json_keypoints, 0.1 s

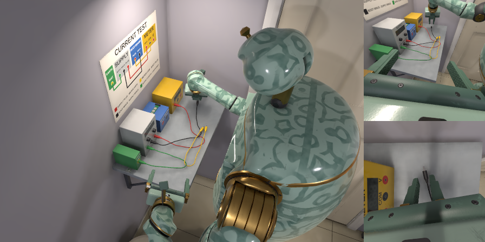R 400 -503 57, 10 -45 -89, -97 -24 1, 23. L 296 69 190, 27 -91 -32, -95 -21 -21, 110. Base. Camera 67 514 993, 26 -64 -72, -93 -38 0
{"right": {"points": [387.9, -449.0, 163.5, 420.7, -497.8, 56.7, 378.7, -508.0, 57.2]}, "left": {"points": [263.2, 177.8, 227.7, 233.9, 55.0, 175.7, 357.9, 82.5, 203.7]}, "base": [0.0, 0.0, 0.000]}

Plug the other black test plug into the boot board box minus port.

{"right": {"points": [387.3, -450.5, 161.8, 420.3, -499.6, 55.1, 378.3, -509.8, 55.6]}, "left": {"points": [263.4, 178.0, 227.7, 234.1, 55.3, 175.7, 358.1, 82.7, 203.6]}}
